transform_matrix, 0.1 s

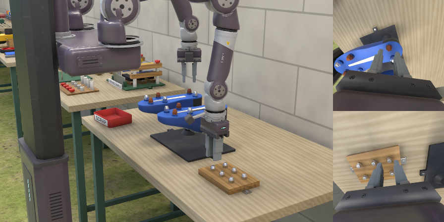R 338 -276 77, 0 0 -100, 1 100 0, 30. L 484 113 234, 1 0 -100, 86 -50 1, 30. Base. Camera -439 -1363 641, 46 84 -30, 87 -49 -1
right matrix: -1.000 0.012 -0.002 0.338 0.012 1.000 0.001 -0.276 0.002 0.001 -1.000 0.077; gripper: 0.030
left matrix: 0.503 0.864 0.006 0.484 0.864 -0.503 -0.005 0.113 -0.001 0.008 -1.000 0.234; gripper: 0.030
base: 0.000 0.000 0.000

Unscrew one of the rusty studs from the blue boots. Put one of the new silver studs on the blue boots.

right matrix: -1.000 0.012 -0.003 0.338 0.012 1.000 0.001 -0.275 0.003 0.001 -1.000 0.070
left matrix: 0.503 0.865 0.006 0.484 0.865 -0.503 -0.005 0.114 -0.001 0.008 -1.000 0.228
